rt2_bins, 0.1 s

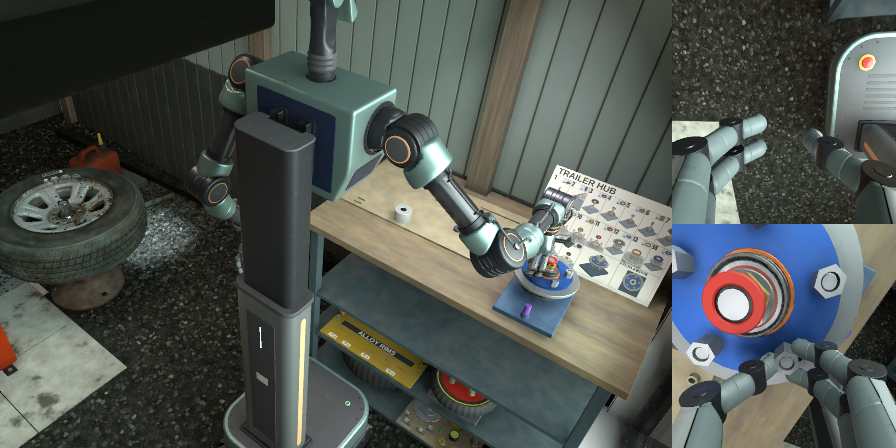R 419 -512 977, 0 0 -100, -87 -49 0, 6, tips 0 -11 144, 12 14 147, -12 8 145. L 105 330 659, -2 12 -99, -8 -99 -12, 30, tips 0 24 145, 12 -23 147, -12 -23 147. Base. Camera -889 -731 2028, 64 45 -62, 61 -79 6

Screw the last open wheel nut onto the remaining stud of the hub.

0 128 128 128 128 128 128 255 128 122 132 128 133 131 128 132 131 128 128 128 128 128 128 195 128 128 128 128 128 128 128 128 128 128 128 128
